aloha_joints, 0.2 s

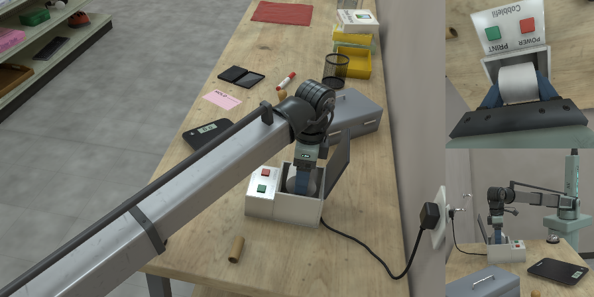R joints 69 102 262 293 0 -102 54, 412 -967 99, 0 0 -100, 84 -55 0, 61. Camera -209 -558 760, 74 -25 -62, -32 -95 0
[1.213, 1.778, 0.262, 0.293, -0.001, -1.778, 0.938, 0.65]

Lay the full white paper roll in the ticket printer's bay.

[1.213, 1.749, 0.259, 0.290, -0.001, -1.749, 0.938, 0.58]
